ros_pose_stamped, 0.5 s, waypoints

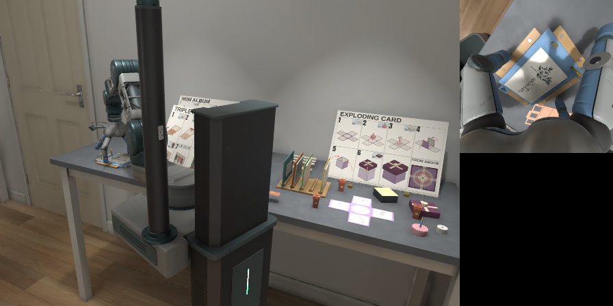R 664 -97 35, -1 0 -100, 35 -94 0, 131, tips 0 -75 158, 123 0 139, 0 75 158, -123 0 139. Base. Camera -678 553 557, 66 -68 -33, -71 -70 3
pose: {position: {x: 0.6643, y: -0.0965, z: 0.0349}, orientation: {x: -0.984, y: -0.179, z: 0.003, w: 0.000}}
gripper: {position: 0.1315}
thumb: {thumb_x: 0.0000, thumb_y: -0.0752, thumb_z: 0.1578}
index: {index_x: 0.1234, index_y: 0.0000, index_z: 0.1388}
middle: {middle_x: 0.0000, middle_y: 0.0752, middle_z: 0.1580}
ring: {ring_x: -0.1229, ring_y: 0.0000, ring_z: 0.1392}
base: {forward: 0.0000, left: 0.0000, turn_left: 0.000}

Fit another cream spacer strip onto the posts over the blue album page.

pose: {position: {x: 0.6645, y: -0.0964, z: 0.0912}, orientation: {x: -0.984, y: -0.179, z: 0.002, w: 0.000}}
gripper: {position: 0.1324}
thumb: {thumb_x: 0.0000, thumb_y: -0.0756, thumb_z: 0.1577}
index: {index_x: 0.1231, index_y: 0.0000, index_z: 0.1389}
middle: {middle_x: 0.0000, middle_y: 0.0751, middle_z: 0.1579}
ring: {ring_x: -0.1239, ring_y: 0.0000, ring_z: 0.1382}
